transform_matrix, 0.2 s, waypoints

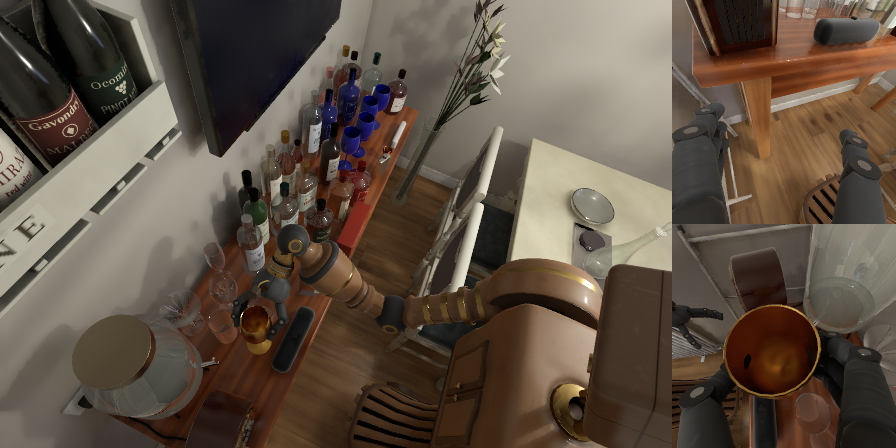R 616 26 1117, 5 74 -67, 100 -7 0, 66, tips 0 -49 145, 23 32 146, 0 35 146, -23 37 147. L 317 254 852, 76 -40 -51, -44 -90 4, 126, tips 0 76 145, 23 -74 147, 0 -74 147, -23 -74 147. Camera 440 211 2006, 11 -51 -85, -91 -40 12
right matrix: 0.050 0.997 0.051 0.616 0.668 -0.072 0.741 0.026 0.743 -0.003 -0.670 1.117; gripper: 0.066; thumb: 0.000 -0.049 0.145; index: 0.023 0.032 0.146; middle: 0.000 0.035 0.146; ring: -0.023 0.037 0.147
left matrix: 0.473 -0.442 0.762 0.317 -0.191 -0.896 -0.401 0.254 0.860 0.044 -0.508 0.852; gripper: 0.126; thumb: 0.000 0.076 0.145; index: 0.023 -0.074 0.147; middle: 0.000 -0.074 0.147; ring: -0.023 -0.074 0.147

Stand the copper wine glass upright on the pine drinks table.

right matrix: 0.050 0.997 0.050 0.619 0.667 -0.071 0.742 0.025 0.743 -0.004 -0.669 1.096; gripper: 0.051; thumb: 0.000 -0.033 0.144; index: 0.023 0.027 0.146; middle: 0.000 0.026 0.145; ring: -0.023 0.026 0.145
left matrix: 0.473 -0.443 0.762 0.318 -0.192 -0.896 -0.402 0.253 0.860 0.044 -0.508 0.853
